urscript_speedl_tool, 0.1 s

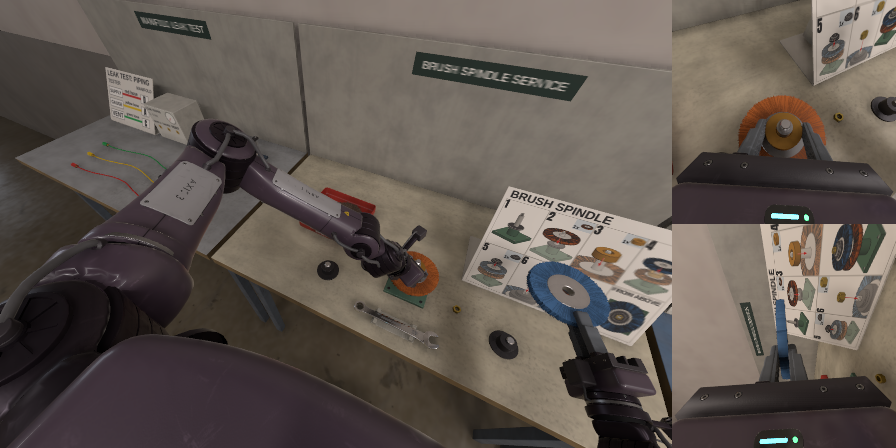R 454 481 166, 20 0 98, 0 100 0, 12. L 217 606 356, 58 74 34, 50 0 -86, 51. Base. Camera 706, 0 77 64, 100 0 0

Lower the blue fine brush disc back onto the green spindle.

speedl(in_tool([0.000, 0.000, 0.000, 0.00, 0.00, 0.00]), a=5) # right
rq_move(255) # right
speedl(in_tool([-0.010, -0.001, 0.010, 0.00, 0.00, 0.00]), a=5) # left
rq_move(166) # left
set_base([0.000, 0.000, 0.00])
